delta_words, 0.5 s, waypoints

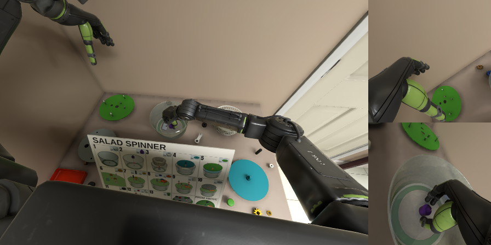R -67 583 380, -1 100 0, -68 0 73, 34, tips 15 22 124, 23 71 126, 6 72 125, -10 40 63, -21 39 58. L -276 245 454, 0 100 1, -15 1 -99, 96, tips 15 12 123, 21 -106 124, 4 -106 125, -13 -107 122, -28 -104 102. Base. Head 9 56. Camera 610, 0 83 56, 100 0 0

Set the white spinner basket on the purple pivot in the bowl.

R right 15 up 103 away 1 tipaway 0 close 1t500500500i500500500m500501500r500500503l500500502 L right 0 tipaway 0 B500500500
